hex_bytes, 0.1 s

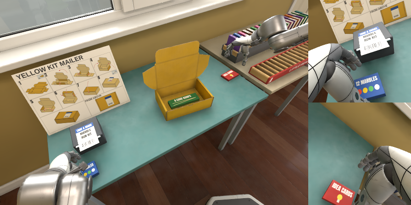R 406 532 764, 0 100 0, -51 0 86, 89, tips 10 -2 134, 25 104 135, 7 104 135, -12 104 132. L -306 588 214, 16 98 14, 65 0 -76, 81, tips 11 -2 134, 25 -100 135, 7 -99 135, -11 -100 131. Base. Camera 649, -5 75 66, 100 7 0

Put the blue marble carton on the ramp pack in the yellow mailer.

80080080080080080022B8008008008008008008008008008008008007E280188B80080080038F800800800800800800800800800800800800800800800
